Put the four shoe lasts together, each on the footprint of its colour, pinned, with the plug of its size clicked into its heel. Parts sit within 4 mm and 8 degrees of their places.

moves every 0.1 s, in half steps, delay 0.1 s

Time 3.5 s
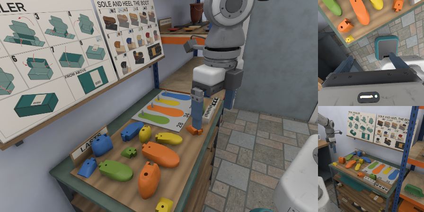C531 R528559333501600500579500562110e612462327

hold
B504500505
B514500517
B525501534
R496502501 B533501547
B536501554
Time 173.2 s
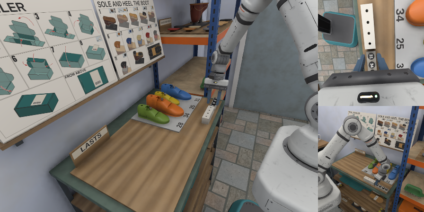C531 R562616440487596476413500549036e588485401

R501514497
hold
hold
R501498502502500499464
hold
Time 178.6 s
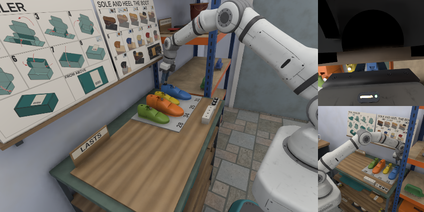C531 R500600491477597511548501588031e562510411

hold
hold
hold
hold
hold
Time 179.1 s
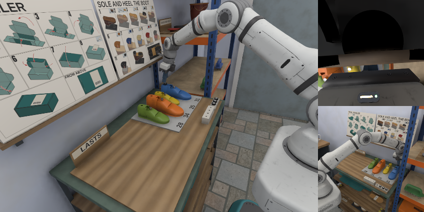C531 R500600491477597511548501588000e562510411

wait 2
R502504499
R502512499
R500518500
R500522500
R500530500
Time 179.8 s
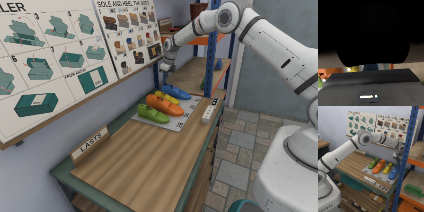C531 R500601491477597512548501588000e562511412

R500538500
R500542500
R500542500
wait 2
R500524500
R500506500
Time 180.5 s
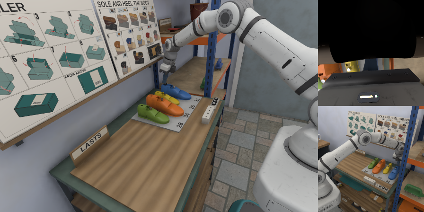C531 R500601491476596513548500588000e562511412

R500482500
R505460497500498500536
R526458482500488500500
R552474467500474500500
R578486452500460500500
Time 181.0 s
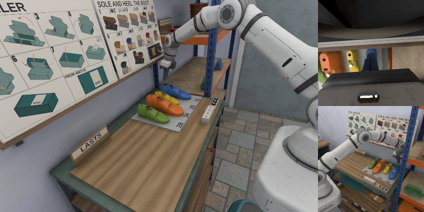C531 R502595489477597511545501590005e564506410

R597490436500452500500
R609494429500446500500
R610500427499444498500
R610504427499440498500
R609506426499434498500
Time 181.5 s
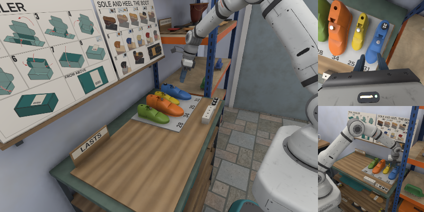C531 R531593470474597498496501600036e582486399

R606512428499426498500
R601518431499422498500
R589526439499420498500
R577534445499422498500
R561556458499434498500
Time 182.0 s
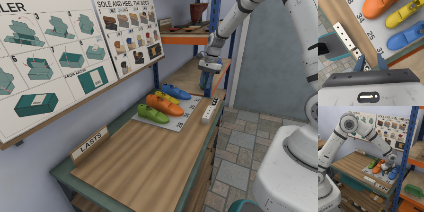C531 R555597454480597484438500578036e590480396

R546572468499448498500
R526566482500470500500
R510548493500490500500
R502524499
R500508500
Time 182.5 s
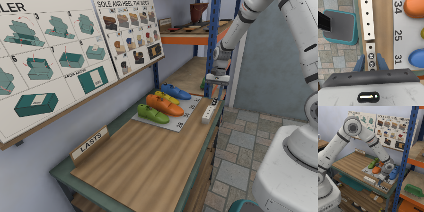C531 R566612446487596477413500548036e591485402

hold
hold
R501510502
R501518502
R500522500
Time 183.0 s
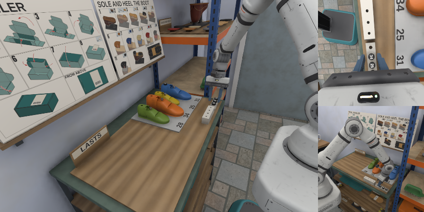C531 R566615446488596477413501549036e591486403

R500518500
R500512500
hold
hold
R500498500500500500464
hold
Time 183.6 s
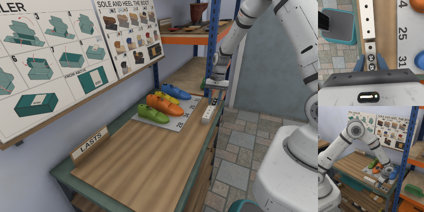C531 R566618446488596477413501549036e590488405

hold
hold
hold
hold
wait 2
R500486500
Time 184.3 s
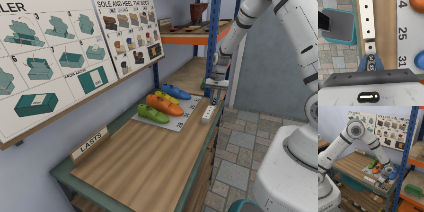C531 R566618446488596477413501549021e590488405

R494468499500502500500
R473448499500514500500
R446438503500528500500
R416442504500544500500
R394456504500554500500
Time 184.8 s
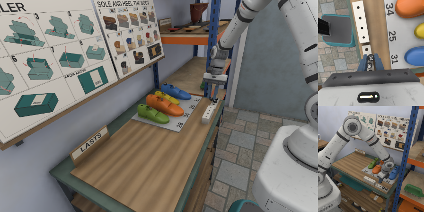C531 R560608447486597478418501558021e589483399

R382472505498560501500
R379480507499564503500
R379484507501564502500
R380484504500564500500
R380486504500564500500
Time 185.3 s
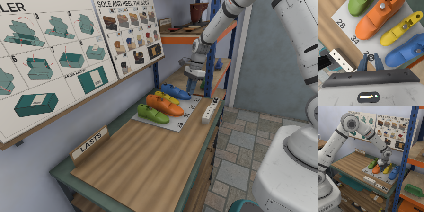C531 R529600448477597489461501592021e578483393

R382488508501564502500
R382488508501566502500
R384488507501564502500
R392492505501558502500
R409498504498552501500
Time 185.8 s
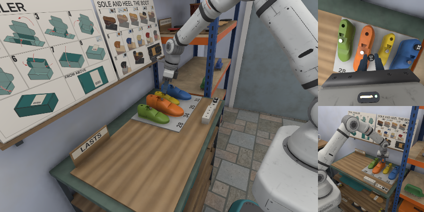C531 R497597450475597505521500598021e563488390

R436504505498538501500
R463508503501522502500
R486504500
R497502499500502500500
R500500500
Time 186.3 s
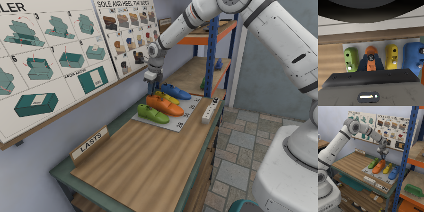C531 R481598451478597512548500588021e554494390

hold
hold
R500502500
R498506501
R500508500
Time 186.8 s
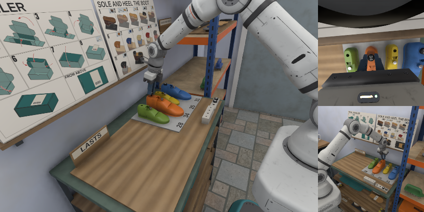C531 R481598451478597512548501588021e554495390

R500508500
R500510500500500500510
hold
hold
R502500499
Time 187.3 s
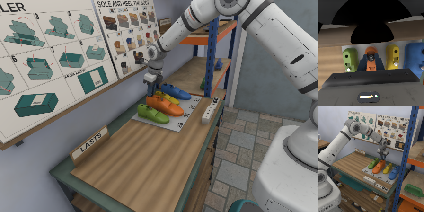C531 R481600451478597512548501588027e553496390

hold
hold
hold
R500490500
R500484500
R495486503
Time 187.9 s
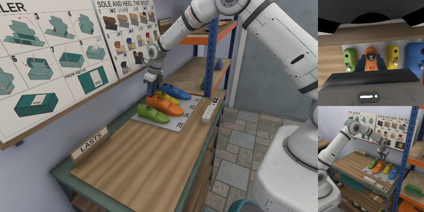C531 R481599451478597511548501588031e554495390

R492494506
R493500505
hold
hold
R500500500500500500470
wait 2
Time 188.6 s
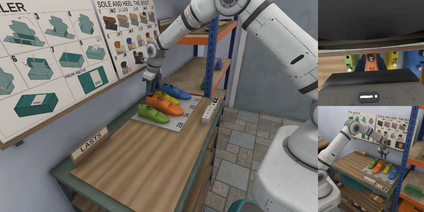C531 R480598452478597511548501588031e553496390

hold
hold
hold
hold
hold
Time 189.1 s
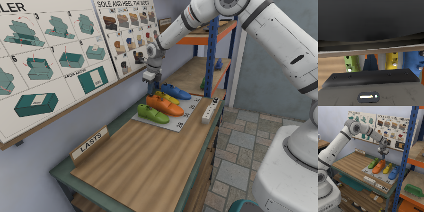C531 R480598452478597511548501588000e553496391

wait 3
R502508499
R502516499
R500520500
R500526500
R500534500
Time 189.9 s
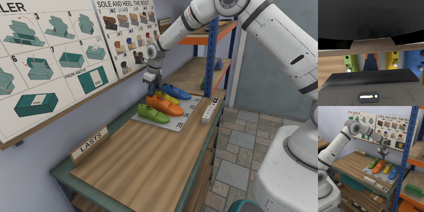C531 R480599452477597512548500588000e553496391

R500540500
R500540500
hold
hold
R500526500
R500510500
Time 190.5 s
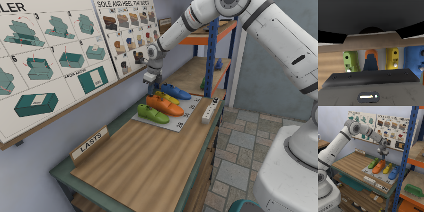C531 R480600452477596512548500588000e553497391

R500486500
R503464501500500500536
R519460499501494502500
R542476501501486502500
R570494503501476502500
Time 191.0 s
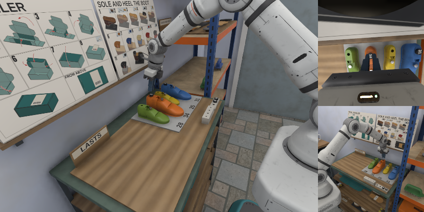C531 R483594452477597511545501589013e555493389

R596502502501468502500
R612506501499462503500
R616510503499460503500
R616512503502460503500
R618514502501460502500
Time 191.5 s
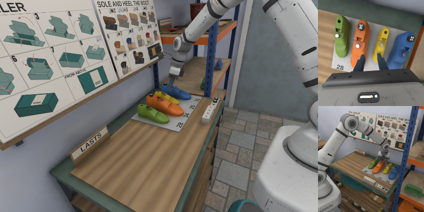C531 R510595453472596503515501599036e570484390

R616512501499460503500
R616514503499460503500
R618514502499460503500
R616518501499460503500
R615524502499462503500
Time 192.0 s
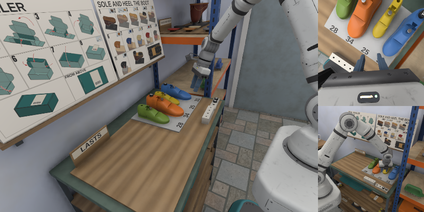C531 R542599453468595492478501598036e586480394

R612530501498462501500
R599544500498466501500
R580554501500472500500
R547550502500484500500
R520536501500494500500
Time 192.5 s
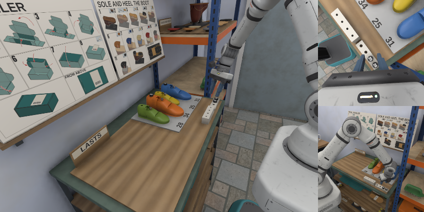C531 R568609453470594482450501587036e597484402

R504520499
hold
R500500500
hold
R500502500
R500508500
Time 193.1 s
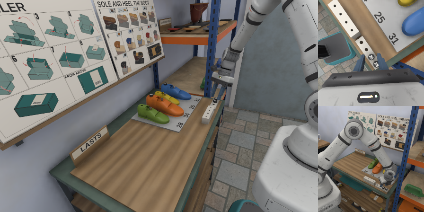C531 R569613453470594482449500586036e598487405

R500518500
R501522502
R501520502
R500510500
hold
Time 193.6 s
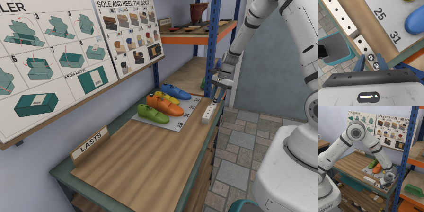C531 R569618454470594482449501586036e597489408

hold
R500500500500498500464
hold
hold
hold
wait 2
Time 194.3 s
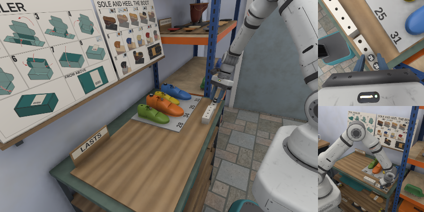C531 R569618454470594482448500586036e597489408

hold
hold
hold
hold
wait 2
R500484500
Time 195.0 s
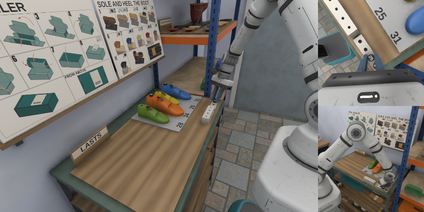C531 R569618454470594482448501586021e597489408

R498466501500502500500
R489450502500504500500
R472442505500510500500
R439448513500522500500
R407460520500534500500
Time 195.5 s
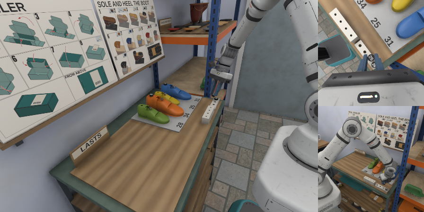C531 R562606455469594484456501590021e595483401

R389474525500542500500
R384484526500544500500
R383490527500544500500
R381494528501544502500
R381496528501546502500
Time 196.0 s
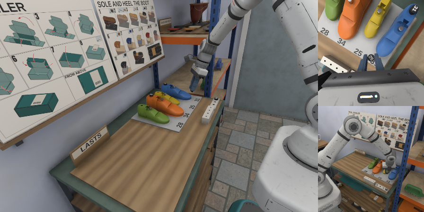C531 R534601461467594496491501600021e584485399

R383494527501546502500
R383496527501544502500
R384498526501544502500
R392500525500542500500
R404504522500538500500
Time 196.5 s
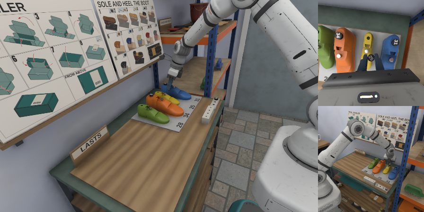C531 R502601468468594510532501595021e568492399

R432510515501528502500
R462512509501516502500
R485506506
hold
hold
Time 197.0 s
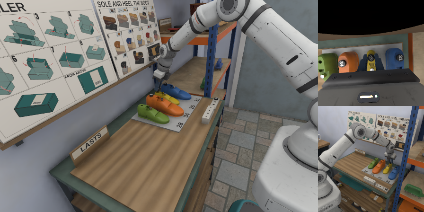C531 R489603472470594516548500588021e559500401

hold
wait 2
R502502499
R502504499
R500508500500502500500
R500510500
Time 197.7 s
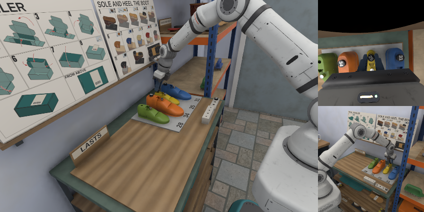C531 R489603472470594516548500588021e559500401

R500512500500500500510
hold
hold
hold
hold
hold
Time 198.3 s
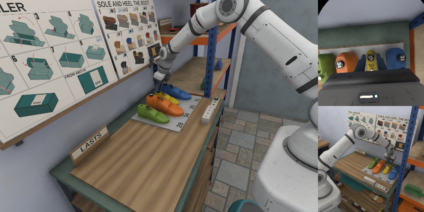C531 R489605472470594516549500587031e558501401

R500490500
R500482500
R496486501
R492496503
hold
R498500501
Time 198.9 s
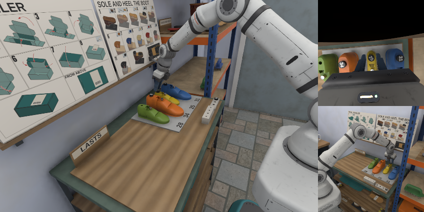C531 R488603472470594516549500587031e558501401

hold
R500500500500500500470
hold
hold
hold
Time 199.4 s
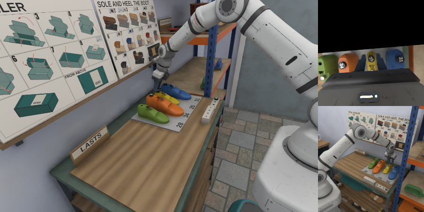C531 R488603472471594516549500587026e558501401

hold
hold
hold
hold
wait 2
R500504500
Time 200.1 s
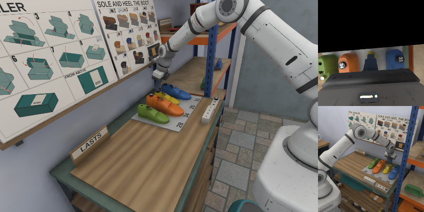C531 R488603472470594516549500587000e558501401

R500512500
R500518500
R502520499
R502530499
R502538499
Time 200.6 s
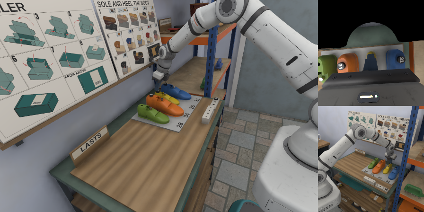C531 R488604472470594517549500587000e558502401

R500540500
hold
hold
R500524500
R500506500
R502482499
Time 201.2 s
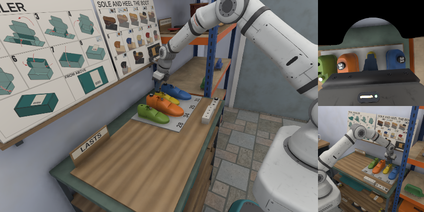C531 R488604472470594516549500587000e558502401

R506462498499500498536
R529458493500494500500
R558474485500488500500
R590486480500482500500
R613490474500478500500
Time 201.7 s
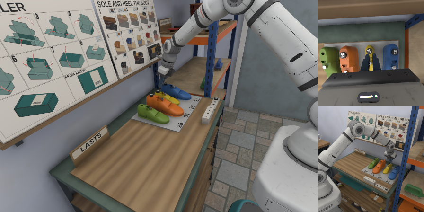C531 R500597469469594513541500591018e566493398

R622494470500474500500
R623498472500474500500
R623502474500472500500
R624506476499470498500
R625508480499468498500
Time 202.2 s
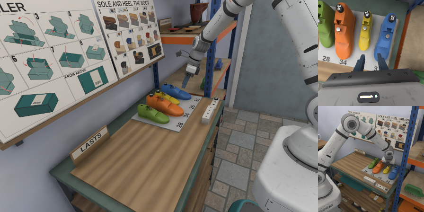C531 R530596463466594507520500598036e581483395

R625512485499466498500
R625520492499462498500
R620528498500458500500
R605548501500460500500
R584562503499466498500
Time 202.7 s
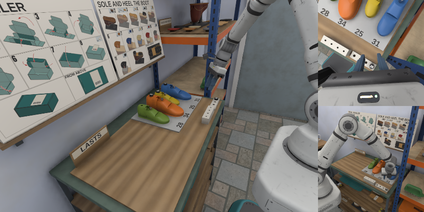C531 R563602460465594495485500599036e596480398

R551558504499480498500
R523544501
R506522498502498499500
R500506500
hold
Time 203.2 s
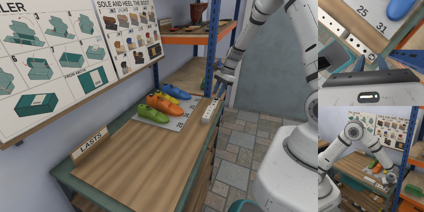C531 R573613460467594490472500596036e601487406

R500500500
R500502500
R500510500
R500518500
R500522500
R500518500
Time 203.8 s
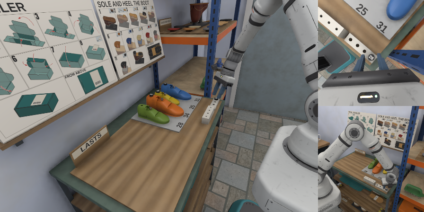C531 R572616461467594490473500596036e600489408

R500510500
hold
hold
R502500499500500500464
hold
R500500500
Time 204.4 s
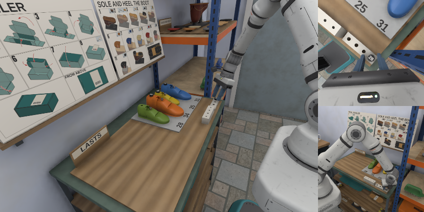C531 R573618460467594490473501596036e600489409

hold
hold
hold
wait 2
R500482500
R494462499
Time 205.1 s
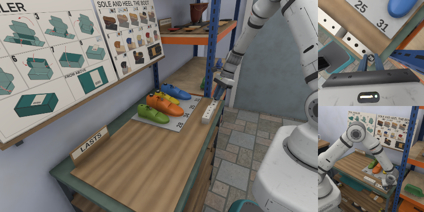C531 R572618460467594490473501596021e600489408

R467440491500506500500
R435430483500514500500
R405442475500520500500
R388460470498524501500
R378476467498526501500
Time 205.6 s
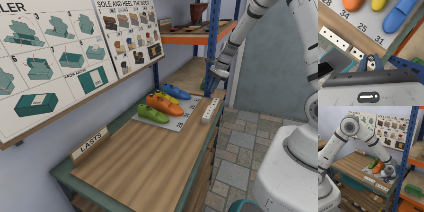C531 R560604457467594493482500598021e595481399

R375484466500526500500
R375486466500528500500
R375488466501528502500
R375490466499526503500
R377490468498526501500
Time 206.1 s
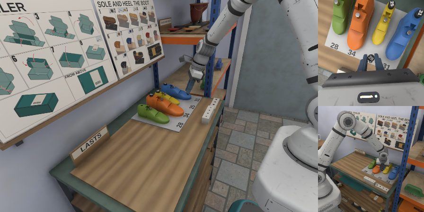C531 R526599448467594502507500600021e580479389

R377490468500528500500
R377490468501528502500
R375492466501526502500
R377494468498526501500
R384502468498526501500
